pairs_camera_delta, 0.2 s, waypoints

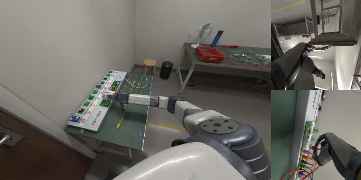R -227 30 751, -29 -28 92, -95 17 -25, 0, tips 18 35 106, 21 56 108, 7 45 63, -10 42 56, -22 42 51. L -262 627 360, -17 -99 0, -62 10 -78, 96, tips 15 12 123, 21 -106 124, 4 -106 125, -13 -107 122, -28 -104 102. Base. Head -30 44. Camera 1375, 0 -71 -70

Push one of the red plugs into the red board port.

R: position x=+0 y=+4 z=+4 rotation rx=-0.1 ry=-0.2 rz=+0.0 grip=-1 thumb thumb_x=+1 thumb_y=+5 thumb_z=-2 index index_x=-1 index_y=-6 index_z=-3 middle middle_x=+0 middle_y=+0 middle_z=+0 ring ring_x=+0 ring_y=+0 ring_z=+0 little little_x=+0 little_y=+0 little_z=+0 | L: position x=+0 y=+0 z=+0 | base forward=+0 left=+0 turn_left=+0.0 | head pan=+0.1 tilt=+0.0
